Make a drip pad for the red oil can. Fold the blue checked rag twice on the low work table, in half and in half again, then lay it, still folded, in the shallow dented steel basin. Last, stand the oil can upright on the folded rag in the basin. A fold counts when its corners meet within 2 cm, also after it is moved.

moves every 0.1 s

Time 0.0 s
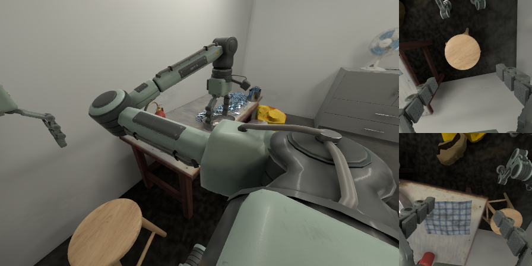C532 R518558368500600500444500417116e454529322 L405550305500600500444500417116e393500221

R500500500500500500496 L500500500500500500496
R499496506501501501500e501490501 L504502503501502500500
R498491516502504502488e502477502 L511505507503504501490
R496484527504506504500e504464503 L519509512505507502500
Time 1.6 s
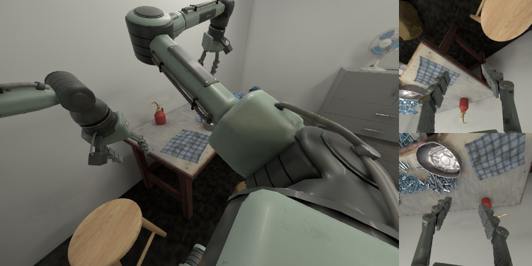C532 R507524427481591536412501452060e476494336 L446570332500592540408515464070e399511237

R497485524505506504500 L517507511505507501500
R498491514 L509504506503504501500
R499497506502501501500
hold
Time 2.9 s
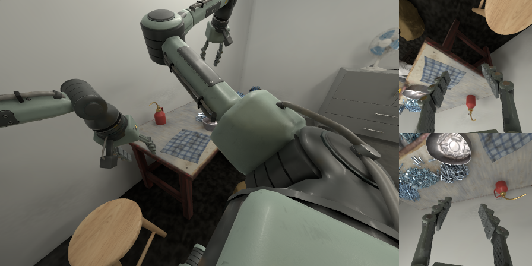C532 R512512439483584552405499470060e481494341 L451572336501589545406515471070e400512239

R516475515508511503500e508511511
R516471515510512504500e508512511
R516469515511513504500e510514513
R514466515511512504500e512513512
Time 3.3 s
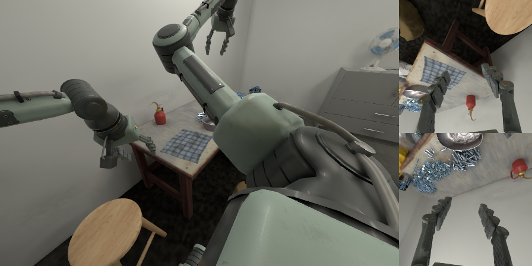C532 R519499446490575565401497488060e485499346 L451572336501589545406515471070e400512239

R510465515512511504500e513515513
R505464514513511505500e513517514
R498466514512509505500e516518514
R493469513511507504500e517518513
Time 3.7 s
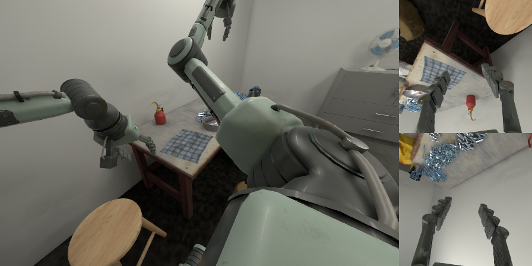C532 R521483452496562578400491502060e492505352 L451572336501589545406515471070e400512239

R486475512510506503500e518520513
R479481512509505503500e518521512
R473491512506503504500e521521511
R470502512504502504500e522520511
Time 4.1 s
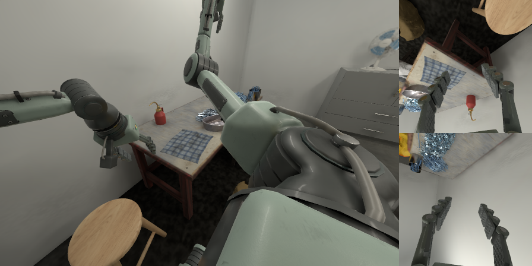C532 R511477457499554584401486508060e501513357 L451571336501589545406515471070e400512239

R468515513501501503500e523520510
R467527513499501502500e525520510
R469539513496501503500e525520508
R473550512493502503500e524518506
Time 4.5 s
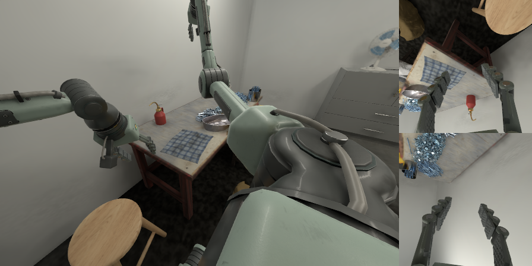C532 R497491462500557582402483512060e511522361 L451572336501589545406515471070e400512239

R480560510490503503500e524516505
R488567508489505502500e525515504 Le500501500
R496572506488507502500e526515503
R504574503487508502500e525513502
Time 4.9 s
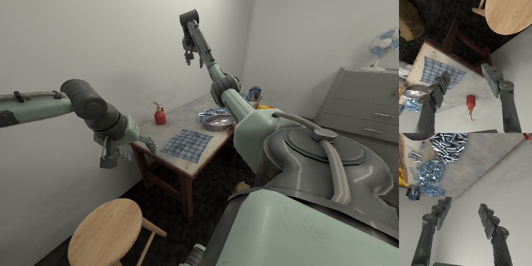C532 R493521465506570571404484525060e521529363 L451572336501589545406515471070e401512239

R512573499486510502500e524509501
R518572496486512502500e522508500
R523569494487512502500e521508500
R527562492488512501500e519507499
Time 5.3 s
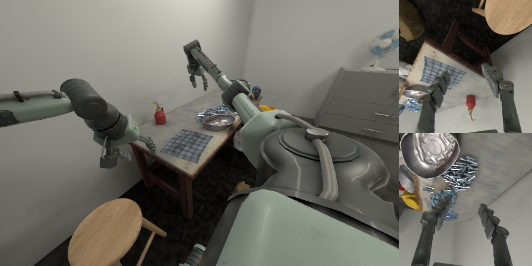C532 R500548464515581556410488542060e531533363 L451572336501589545406515471070e400512239

R529556490489513500500e517505498
R529549489490513500500e516503497
R529542489492512500500e514505498
R526535489493511500500e512505497
